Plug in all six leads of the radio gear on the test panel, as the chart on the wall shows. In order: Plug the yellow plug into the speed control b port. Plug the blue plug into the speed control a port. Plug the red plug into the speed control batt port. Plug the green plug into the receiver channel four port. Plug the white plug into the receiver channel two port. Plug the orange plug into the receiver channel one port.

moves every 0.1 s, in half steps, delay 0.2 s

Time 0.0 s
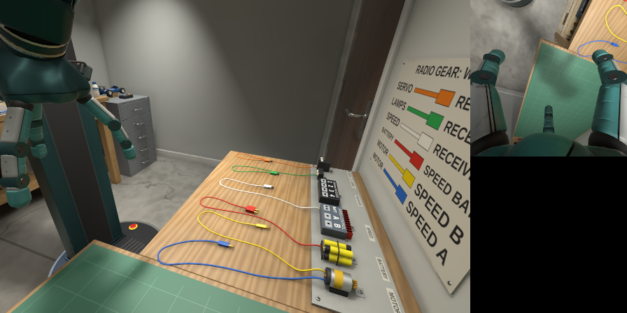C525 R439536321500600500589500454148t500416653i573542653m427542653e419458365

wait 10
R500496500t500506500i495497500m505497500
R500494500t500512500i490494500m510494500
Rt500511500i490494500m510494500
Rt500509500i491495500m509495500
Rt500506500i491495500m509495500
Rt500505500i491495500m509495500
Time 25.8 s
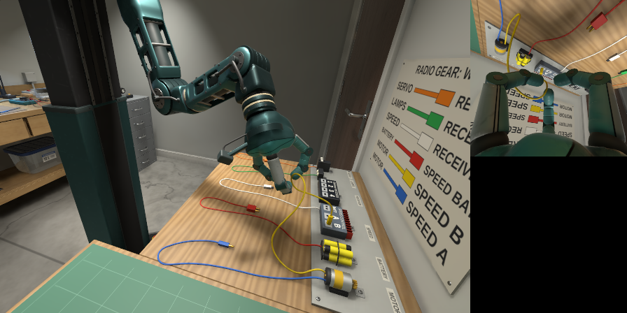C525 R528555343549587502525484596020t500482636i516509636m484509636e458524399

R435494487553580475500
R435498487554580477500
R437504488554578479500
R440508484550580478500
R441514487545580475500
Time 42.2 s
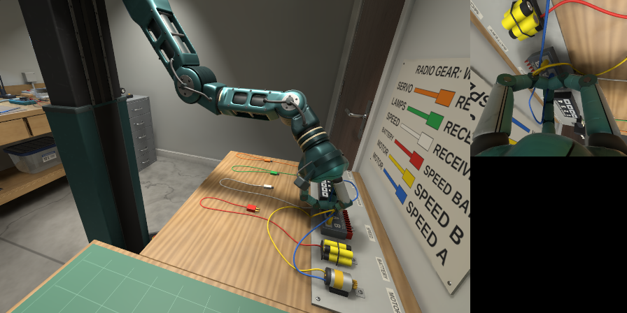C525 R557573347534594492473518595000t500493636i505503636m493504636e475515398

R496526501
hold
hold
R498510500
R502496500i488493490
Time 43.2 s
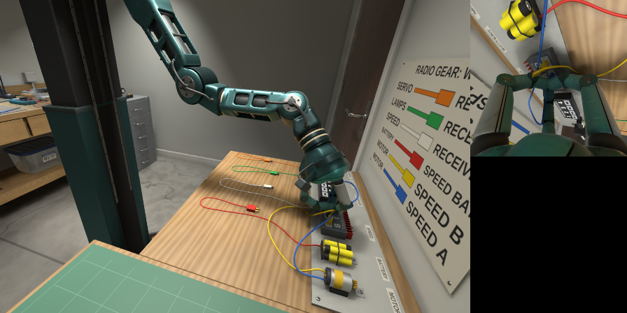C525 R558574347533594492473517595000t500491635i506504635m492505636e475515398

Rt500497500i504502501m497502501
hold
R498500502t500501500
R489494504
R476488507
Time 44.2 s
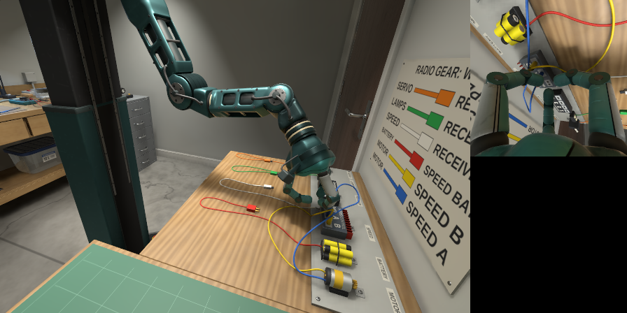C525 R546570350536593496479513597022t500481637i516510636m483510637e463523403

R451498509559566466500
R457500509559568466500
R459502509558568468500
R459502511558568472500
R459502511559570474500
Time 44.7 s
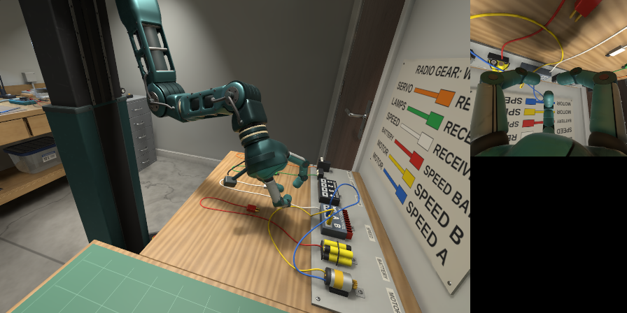C525 R534568354563577509526468591031t500476636i520512636m479512637e451528405

R460504512559570476500
R460504512558570478500
R462504512557572482500
R463504510558572486500
R465506511562570489500
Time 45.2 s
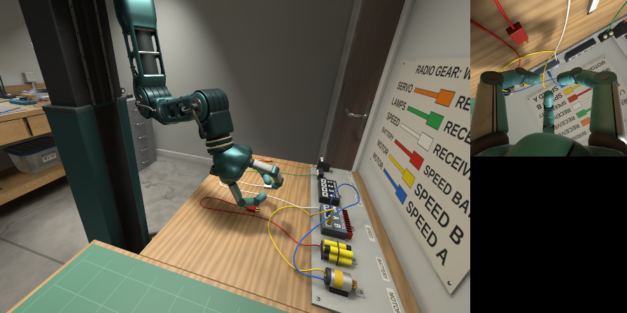C525 R523568357583556494555420524031t500476636i521512636m479512637e439531412

R467506509563570492500
R470506508562570496500
R472510506564568498500
R474512504567566503500
R479514503568562507500
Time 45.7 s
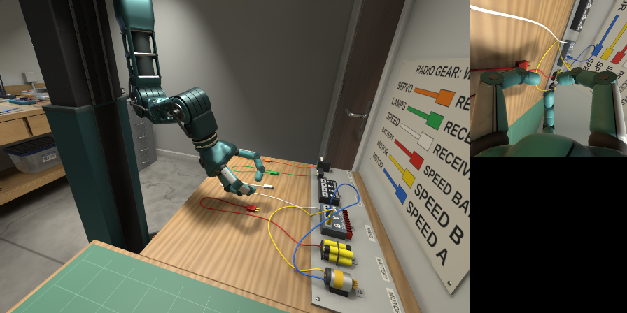C525 R514570359576559473539426445031t500476636i521512636m479512637e435531415

R485524501559552509500
R492532498545538508500
R500534498525520506500
R507526497510506502500
R505516497
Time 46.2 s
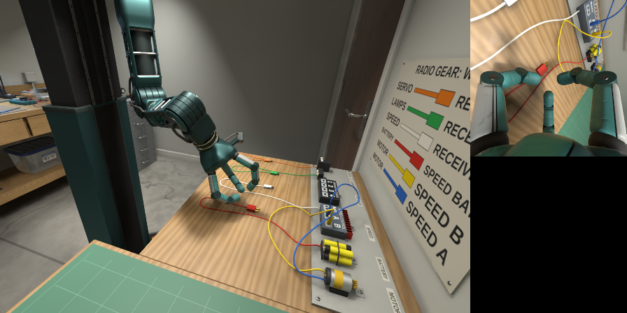C525 R509575360560576475507464407031t500476636i521512636m479512637e438531411

hold
hold
hold
hold
R508504500
R516508500
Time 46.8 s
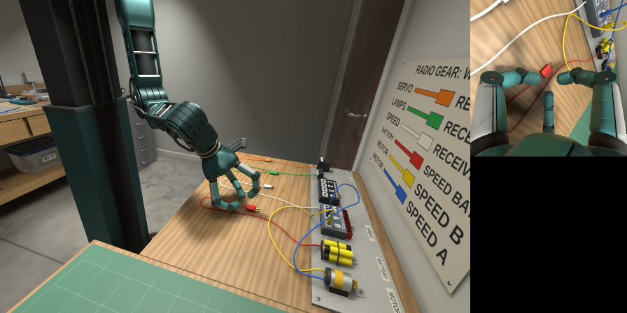C525 R510579359558578477505468405031t500476636i521512636m479512637e439530409

R525516497503496505500
R530522496504492509500
R524520495504492509500
R515514497
R504506499502498502500
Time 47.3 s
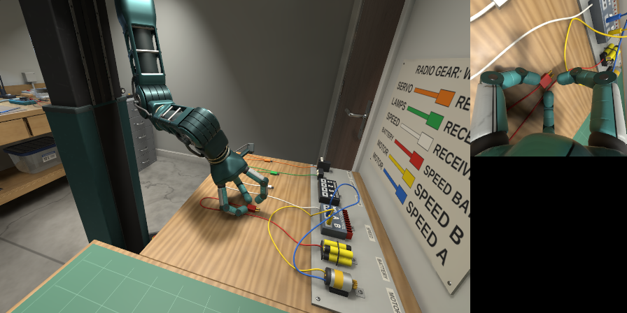C525 R516583358555581481510471405031t500476636i521512636m479512637e444529404

Rm500500501
hold
Rt500504500i498499500m502499501
Rt500505500i496498500m504498501
Rt500505500i496498500
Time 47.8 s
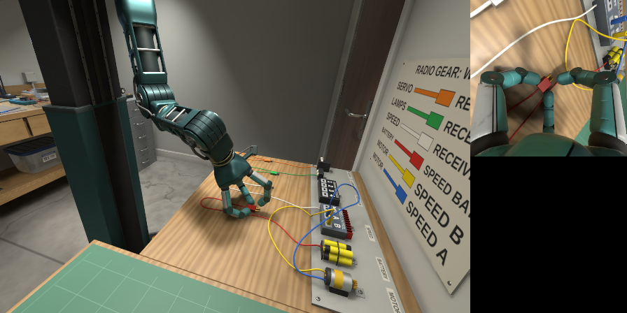C525 R516584358555582482512471405030t500476636i520512636m480511636e446528403

Rt500504500i496498500m504498500
Rt500500499i498499499m502499499
R502502500t500503498i496498497m505497497
Ri496498497
hold
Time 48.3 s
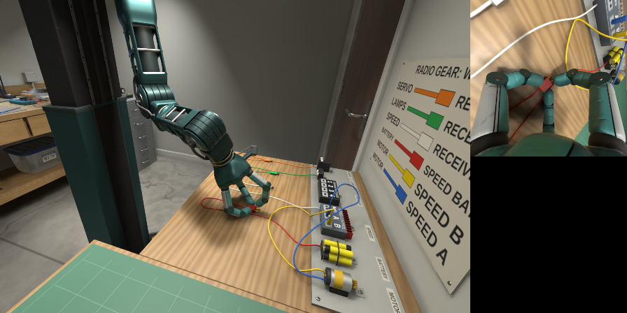C525 R516584358555582482512471405021t500481636i516509636m484509636e445528403

hold
R502490500t500506496i496498498m508495495
R504476501496500501500t500509494i492495495m513493492
R512456503483496504500t500510494m513492491
R520444504465490511500
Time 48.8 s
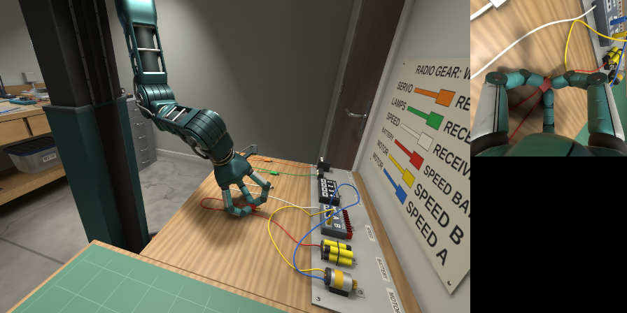C525 R517582358554582481512471405015t500481636i509505632m484509636e445528403

R525448506443480516500t500508495i501500501m511494493
R525460508425472522500
R525470506421464523500t500510493i499500500m513492490
R528474504421456525500t500511493m514492490
R526480504424452526500i498499498
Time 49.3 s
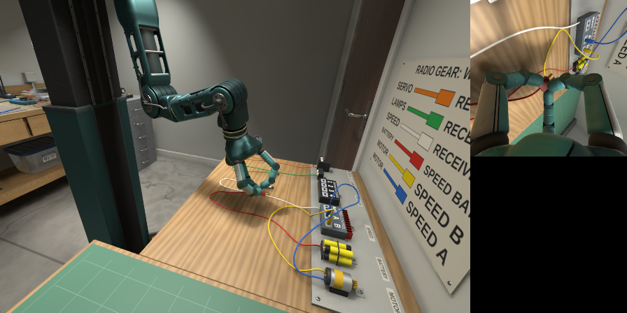C525 R523570359550571451536431437013t500482637i506504630m484509636e446530411

R524482501428448529500
R522488501432446530500
R525490499433444532500
R527494500435442533500
R527496500437440535500
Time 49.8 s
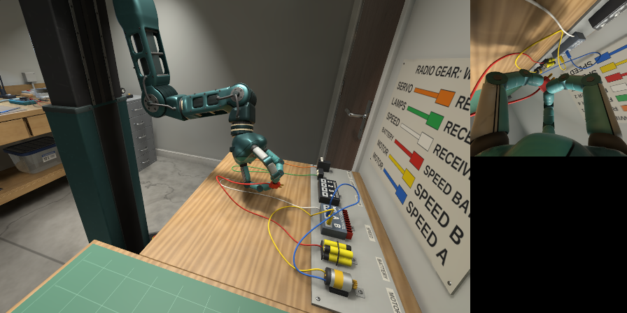C525 R529566359561550438567426505011t500482637i504503628m484509636e444530416

R525498497441442536500
R525500497442442538500
R528502496442440538500
R528504496442440540500
R530506496444440541500
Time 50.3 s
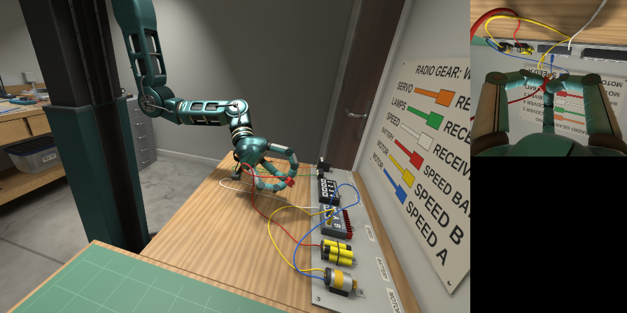C525 R537565359577542452562472574011t500482637i504503628m484509636e441531418

R534508495446442541500
R543512493448444540500t500513492i498499500m516491489
R551520491453450537500
R560528487468468524500
R565532486485484511500
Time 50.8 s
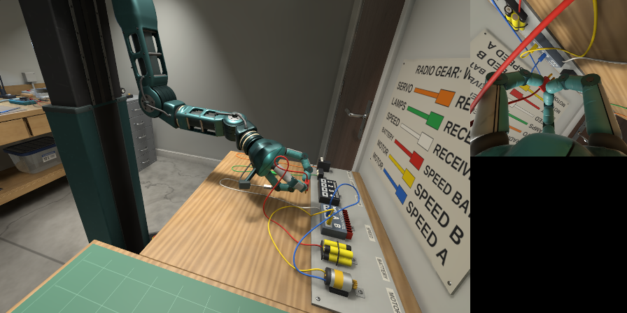C525 R546568358579554471513531594011t500482637i504502628m484509637e442531417

R554526490t500513492i498499500m517490488
R532516493
R513508497
Rt500514491m518489487
hold
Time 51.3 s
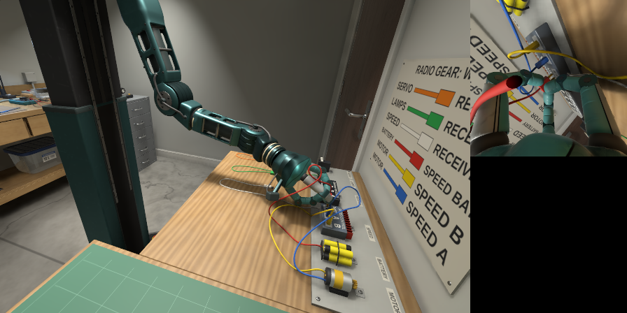C525 R559574355578557474499542591009t500483638i501501628m484509638e456527411

hold
R502500498t500513492i500500501m517490488
Ri501501502m517490489
Rt500512493m516491490
Rt500511493i502501502
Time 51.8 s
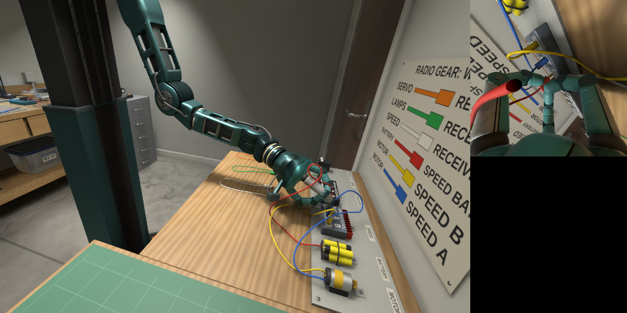C525 R559574355578557474500541591008t500483638i501501629m483510639e457527410

Rt500510494i502501502m514492491
R498500500502498502500t500509494i503502502m513492492
R494502499502494502500t500508495i503502502m512493493
R495502497502492500500i503502502m511494493
R496504499502496500500
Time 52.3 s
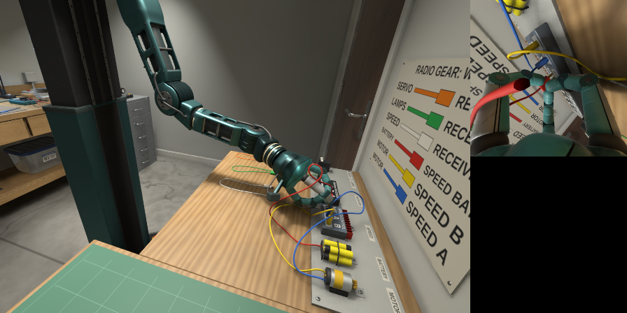C525 R559574355578558476498541591011t500483639i504502632m483510639e457527410

R498506500
R500508500
R500506500
R500508500
Rm511493493
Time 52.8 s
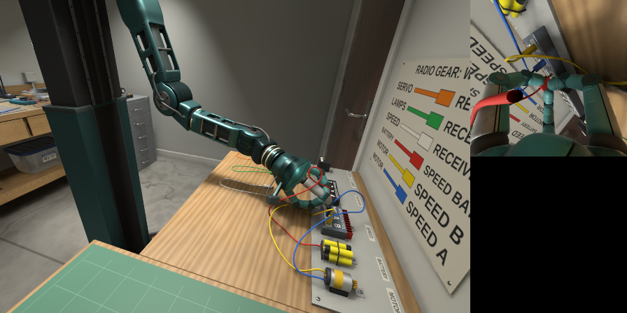C525 R558575355578558478496540591012t500483639i506504633m484510639e456527410

hold
Ri499500500m512493493
hold
hold
hold
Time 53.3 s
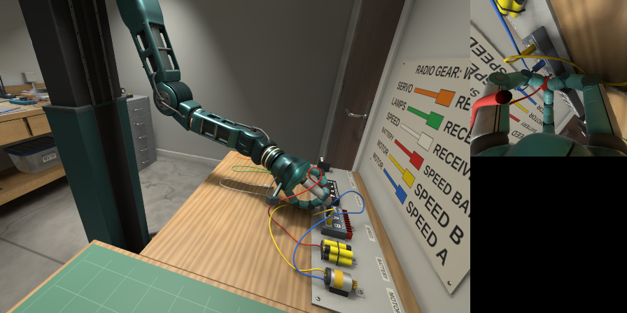C525 R558576355579558478496540591012t500483639i506503633m484509639e456527410

hold
R502508498
R502510498
R502512498
R500514500
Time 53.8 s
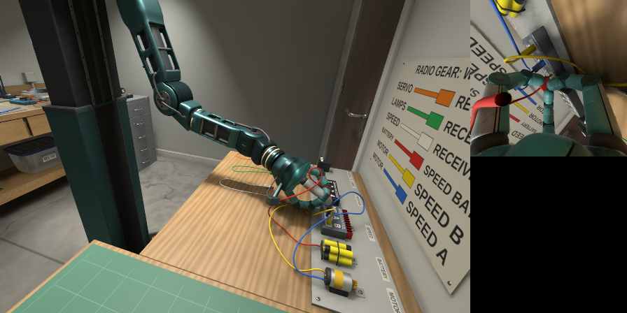C525 R559576355579558478496540591012t500483639i506503633m484509639e457527410

R500514500
hold
R500512500
R500510500
hold
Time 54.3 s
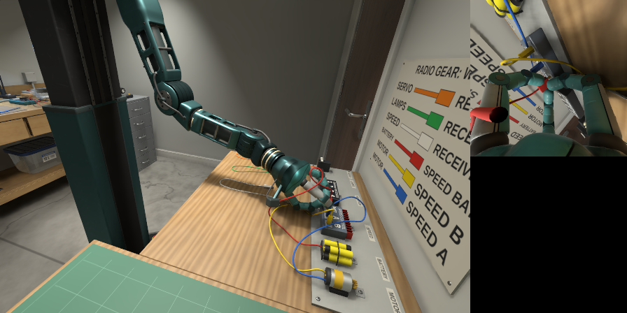C525 R559577355579558478496540591012t500483639i506503633m483510640e457527409

hold
hold
hold
hold
hold
hold
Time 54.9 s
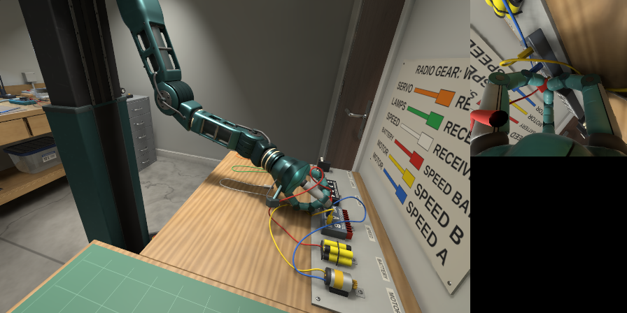C525 R559577355579558478496541591012t500483638i506503633m484509640e457527409

hold
R502508500501500504500i501500500m511494493
R502508500503500507500
R500510500503500507500
R500512500503500507500
Rt500509495i499500499m512493492
hold
